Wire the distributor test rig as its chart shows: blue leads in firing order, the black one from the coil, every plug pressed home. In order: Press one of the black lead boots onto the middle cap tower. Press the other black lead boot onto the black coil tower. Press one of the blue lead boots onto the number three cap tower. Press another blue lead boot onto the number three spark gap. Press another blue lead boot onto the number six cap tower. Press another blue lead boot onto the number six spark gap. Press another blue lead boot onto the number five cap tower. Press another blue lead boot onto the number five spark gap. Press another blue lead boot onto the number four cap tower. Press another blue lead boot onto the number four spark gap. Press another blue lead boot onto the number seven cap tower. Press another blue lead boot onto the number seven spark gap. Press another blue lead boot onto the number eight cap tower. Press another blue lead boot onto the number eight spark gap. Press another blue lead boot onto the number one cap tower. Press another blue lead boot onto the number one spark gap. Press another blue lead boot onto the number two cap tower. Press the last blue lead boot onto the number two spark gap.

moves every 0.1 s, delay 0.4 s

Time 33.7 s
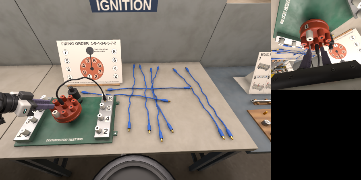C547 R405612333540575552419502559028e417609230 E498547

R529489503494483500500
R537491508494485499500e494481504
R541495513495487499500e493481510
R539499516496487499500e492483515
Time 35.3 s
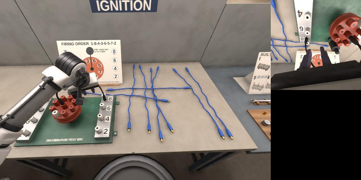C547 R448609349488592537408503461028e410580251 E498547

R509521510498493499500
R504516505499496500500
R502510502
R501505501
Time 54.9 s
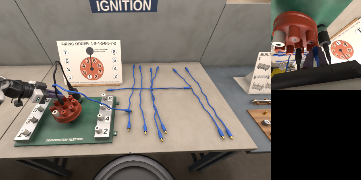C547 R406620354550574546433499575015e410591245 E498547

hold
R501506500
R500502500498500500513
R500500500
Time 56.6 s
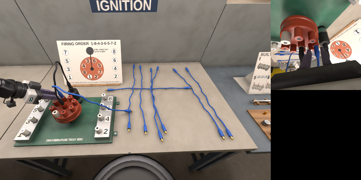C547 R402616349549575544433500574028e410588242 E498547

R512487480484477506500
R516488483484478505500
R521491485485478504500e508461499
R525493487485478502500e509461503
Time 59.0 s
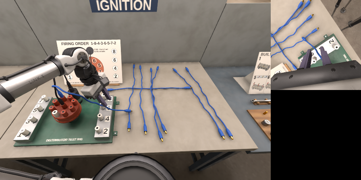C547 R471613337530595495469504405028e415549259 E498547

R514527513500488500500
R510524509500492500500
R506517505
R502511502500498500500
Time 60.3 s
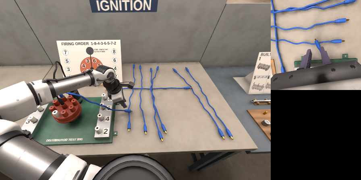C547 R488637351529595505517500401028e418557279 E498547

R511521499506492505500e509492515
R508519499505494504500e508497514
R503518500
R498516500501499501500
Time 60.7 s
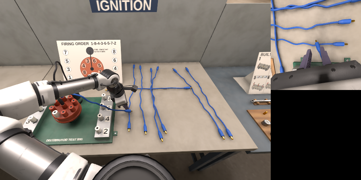C547 R490642351524596511523506403028e419555281 E498547

R496511500
R497506500
hold
hold
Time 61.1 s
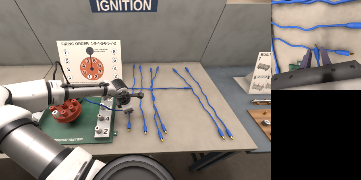C547 R494651351517597520531513406028e422554287 E498547

R499500500500500500472
hold
R500500500
hold
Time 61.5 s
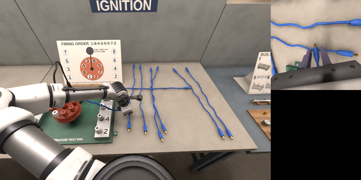C547 R493654351517597520531514406028e422556286 E498547

hold
hold
hold
hold
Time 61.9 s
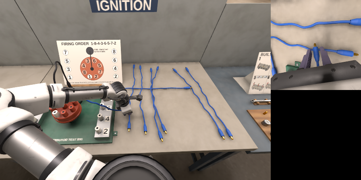C547 R492654351517597520531514406028e421556286 E498547

R500491500
R500480500
R498469499500502500500e496493486
R494462498500504501500e493494480
R486460495500509501500
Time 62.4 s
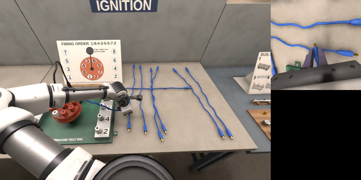C547 R492654351517597520531514406016e422556286 E498547

R479460492500514502500
R475462491500517502500
R473463491500518502500e489508468
R472464490500519503500e490512471
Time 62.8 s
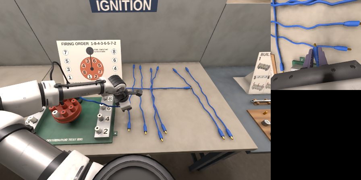C547 R491642350517597520528514405016e420552281 E498547

R470464489500520503500
R469463489500521503500
R467464488500521503500
R463467488501521504500
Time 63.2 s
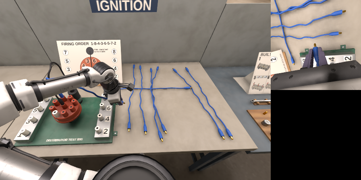C547 R482626347518597517506516401016e416550267 E498547

R460470487501521504500e499499476
R456474486502521505500e500499476
R452478486503520506500
R449483486503519506500
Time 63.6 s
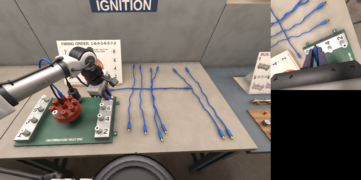C547 R469610342518598512476516404016e414552256 E498547

R447487486504518506500e499510474
R445492486505518507500e502504472
R442496485506517507500e503504472
R441501485506515507500e502511473
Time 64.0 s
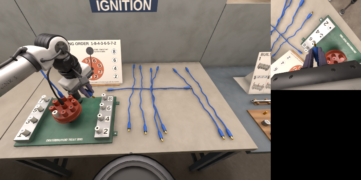C547 R450599337515598511448517417016e413553245 E498547

R440504485507514507500e501517476
R440507486508514507500e501521477
R441509487508514506500e501523480
R443511488508514506500e501523484
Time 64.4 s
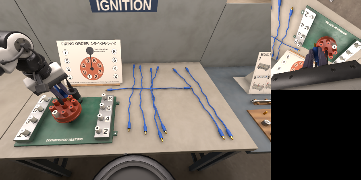C547 R427594331509598515427517434016e413556234 E498547

R447511490509514506500e501523487
R452511491509515506500e500523492
R456511493509516505500e500520496
R461512495509517505500
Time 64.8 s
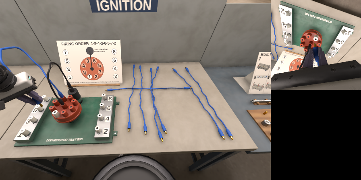C547 R402597325505597525413516453016e414564224 E498547

R465513496509517504500
R471513499509518504500
R476514500508519504500
R482515503509521503500
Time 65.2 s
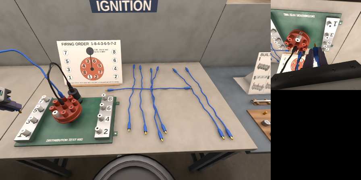C547 R381602321504593536404514475016e414574221 E498547

R487515504509522502500e498514513
R491517506509522502500
R494516507509523502500
R497518509509523501500
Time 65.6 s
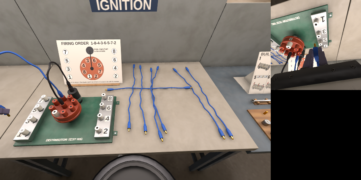C547 R368607320510588546401510502016e413582223 E498547

R498518510509522500500
R503520513507519499500
R508520516505515499500
R511520517503508500500
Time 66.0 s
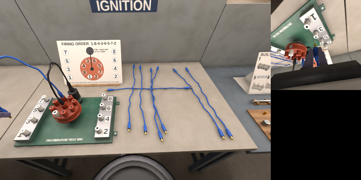C547 R364614322524582552407505535016e412589230 E498547

R510518515e501508504
R507514509
R503509504
R501505501
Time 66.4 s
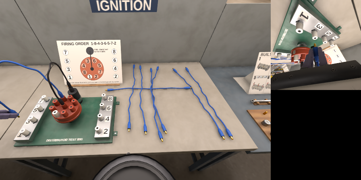C547 R365622328540576551420501560016e411593242 E498547

hold
hold
hold
R500501501
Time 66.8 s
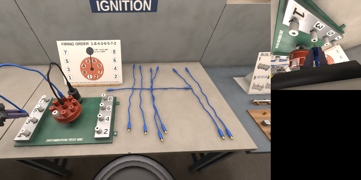C547 R368629332540576552421500562016e412597243 E498547

R500502501
R500504501501500500500
R500505501
R500506500
R500506500
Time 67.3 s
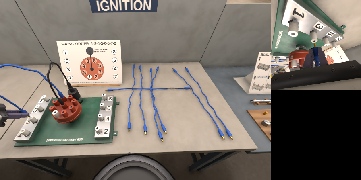C547 R368629332540576552421500562016e412597243 E498547

R500506500
R500506500
R500508500
R500510500
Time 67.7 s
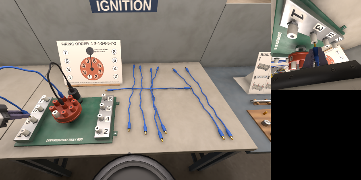C547 R368631332540575552421499562016e412598243 E498547

R501509501
R501508501
R501509501
R501511502
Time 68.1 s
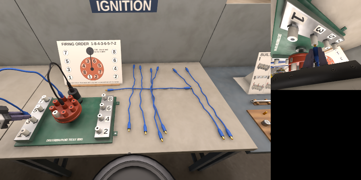C547 R368633332540575552421499562016e412599243 E498547

R501513502
R501514502
R501512502
hold
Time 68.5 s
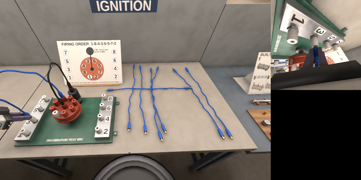C547 R368635332540575553421499562016e412600243 E498547

hold
R501506501
R500501500498500500513
R500500500
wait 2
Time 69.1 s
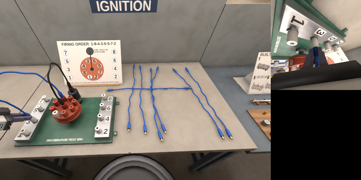C547 R367636332540575553421499562016e412601244 E498547

hold
hold
R499499498
R495494493
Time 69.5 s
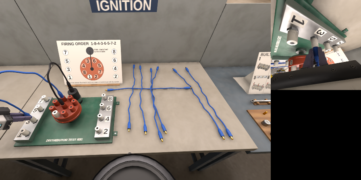C547 R368636332540575552421500562016e413600243 E498547

R490489486e498490495
R487481478e497486492
R490473472e497485487
R509467470498501500500e500487472
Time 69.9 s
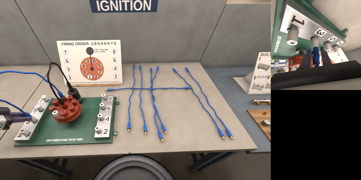C547 R368636332540576552421500562029e413600243 E498547

R530466471495502501500
R547474479491506504500
R556483490488510509500
R561491499487513513500e503487481
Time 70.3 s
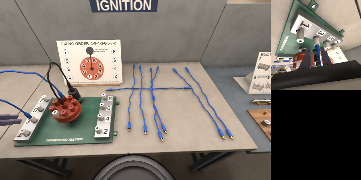C547 R363628324540575552421500562029e412595240 E498547

R563494502486515516500e501483488
R564497506486516519500e498479498
R563499511487516520500e496478506
R560502518488516521500e492474520
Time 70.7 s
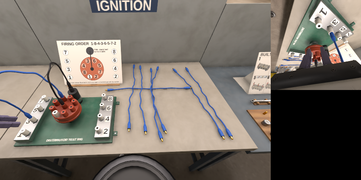C547 R380617315538583540426502567029e414593225 E498547

R557504525489515521500e490473536
R553507532490513520500e491465550
R549508538492512519500e495455561
R544512542492511519500e500461571
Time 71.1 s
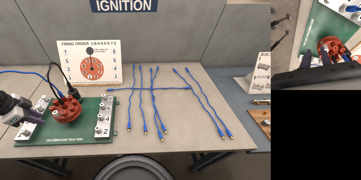C547 R406615317520597516442498582029e413584223 E498547

R541512546493510518500e507473581
R538513550494509517500e515483585
R535514552495509517500e526476584
R532514553495508516500e535479582
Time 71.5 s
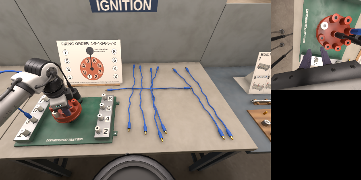C547 R431619331488599499462496593029e411565250 E498547

R530514555496507516500e540493578
R529516556496507516500e544507573
R528518556496507515500e549512567
R528520556497507515500e558507562
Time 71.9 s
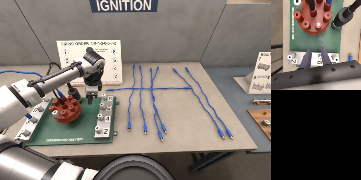C547 R445624349465594494474497597029e417559277 E498547

R526521554497507515500e563506555
R522520549498506514500
R517520541499505511500
R511521529499504508500
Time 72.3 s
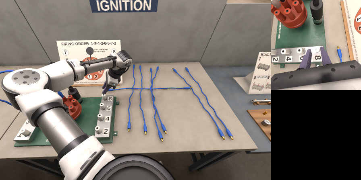C547 R458630372444583492484499599029e436559308 E498547

R505520520500503506500
R501516511500502503500
R498511505
R498505501500501500500
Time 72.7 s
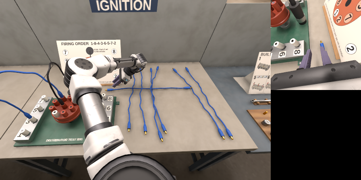C547 R468639392428570495493500600029e460565327 E498547

R499502500
hold
hold
R490506498500498501500
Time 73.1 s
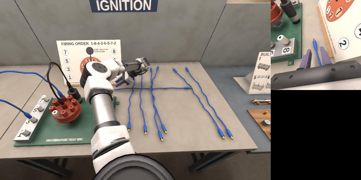C547 R469645398424565496495500600029e467571331 E498547

R480512496500496502500
R473516495500495503500e494509498
R474517495500496503500e496508499
R480517496
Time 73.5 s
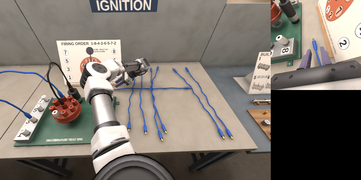C547 R469646398424565497496500600029e467571331 E498547

R488516498
R494511499
R498507499
R500504500
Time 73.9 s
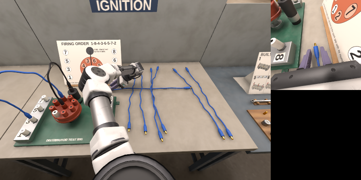C547 R458652396422562492490500599029e464575331 E498547

hold
hold
R501501500500500500471
hold
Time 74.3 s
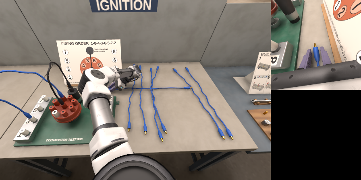C547 R456656396422562492490500599029e463578330 E498547

hold
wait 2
R500501501
hold
hold
